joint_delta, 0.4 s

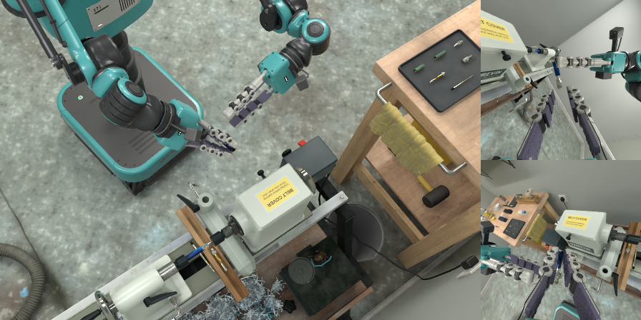R joints 11 36 127 42 65 -17, 725 -149 262, 52 52 -68, 11 -82 -56, 10. L joints -1 59 132 75 90 161, 679 -75 246, -1 -97 -26, -32 -24 92, 27. Torso joints 303. Camera 1027 -471 1198, -25 32 -91, 70 71 5

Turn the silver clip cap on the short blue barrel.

R500500500500500500490 L463521502497472473500
